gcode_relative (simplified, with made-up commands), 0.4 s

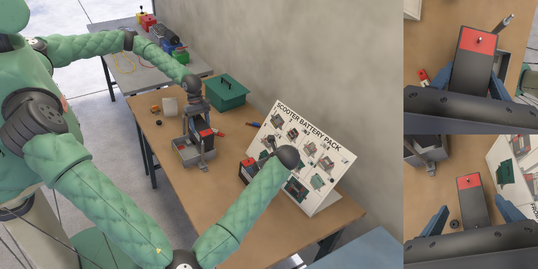R 785 -361 138, 0 61 -79, 100 0 0, 92. L 677 -47 144, 0 -41 -91, -100 0 0, 65. Base. Camera 223 -990 1018, 33 68 -66, 90 -44 -1

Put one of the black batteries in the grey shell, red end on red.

T2 G91 G1 X-0.8 Y-0.1 Z-7.3 A-0.5 B-0.1 C0.0 S54.8
